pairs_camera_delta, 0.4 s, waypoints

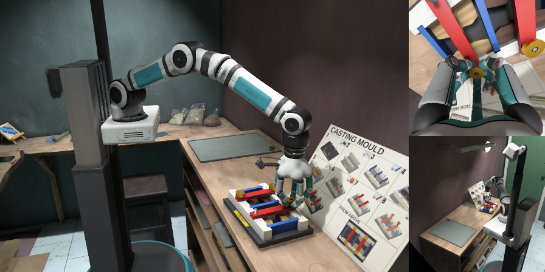R 267 197 927, 4 95 32, 88 -18 43, 24, tips 0 -21 146, 19 -6 147, 11 16 147, -11 16 147, -19 -6 147. Base. Camera 584, -3 -94 -33

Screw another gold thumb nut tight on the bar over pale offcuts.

position x=+0 y=-1 z=+0 rotation rx=+2.0 ry=+46.5 rz=+15.9 grip=-15 thumb thumb_x=+0 thumb_y=+10 thumb_z=-5 index index_x=-15 index_y=+4 index_z=-8 middle middle_x=-9 middle_y=-13 middle_z=-8 ring ring_x=+8 ring_y=-14 ring_z=-9 little little_x=+15 little_y=+4 little_z=-8 | base forward=+0 left=+0 turn_left=+0.0
